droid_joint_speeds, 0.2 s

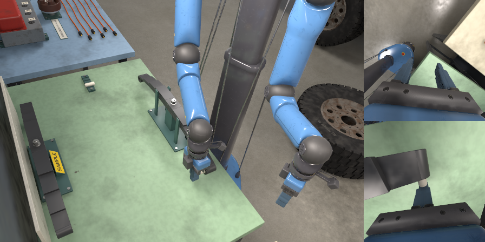R joints -44 17 68 3 -80 69, 414 125 888, 4 10 -99, 41 91 10, 0. L joints 36 -3 112 0 -109 -126, 350 411 992, 0 1 -100, 100 0 0, 58. Torso joints 845. Base. Camera 977 365 1775, -61 -35 -71, -59 80 10

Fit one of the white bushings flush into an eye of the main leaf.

[-0.06, -0.03, 0.04, -0.01, -0.01, 0.06, 1.00, 0.00, 0.00, 0.00, 0.00, 0.00, 0.00, 0.38, 0.000, 0.000, 0.000, 0.00]
